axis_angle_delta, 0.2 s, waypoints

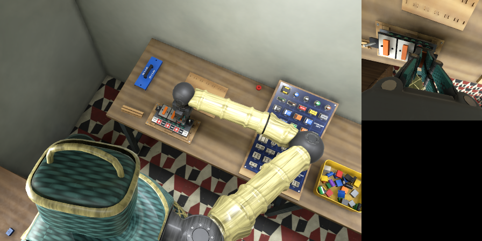R 563 -11 928, 0 -1 -100, -12 -99 1, 11. Base. Camera 64 -168 2269, 33 11 -94, 34 -94 1

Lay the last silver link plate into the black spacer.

position: -0.1 0.2 -0.8; rotation: 0.02 -0.01 1.00 1.3; gripper: 0.0
base: 0.0 0.0 0.0
